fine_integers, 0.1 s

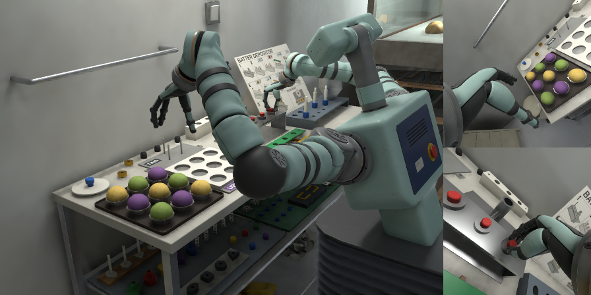R 628 -287 103, 2 6 -100, 100 1 2, 13, tips 12 25 105, 21 49 106, 5 50 105. L 419 422 272, 0 0 -100, -100 -9 0, 81, tips 13 10 103, 18 -89 104, 3 -90 105. Base. Camera -279 1090 592, 60 -71 -37, -77 -63 -4
62751,-28675,10280,-21942,-22099,-803,1261,1237,2463,10457,2057,4944,10629,512,5023,10518,41865,42153,27239,-23161,21216,70,8060,1272,1031,10332,1781,-8903,10426,341,-8952,10525,0,0,0

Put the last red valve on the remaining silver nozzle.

62832,-28734,10229,-21938,-22094,-791,1605,1243,2265,10455,2053,5189,10624,512,5277,10516,41895,42117,27244,-23160,21216,77,8060,1272,1031,10332,1781,-8903,10426,341,-8952,10525,0,0,0
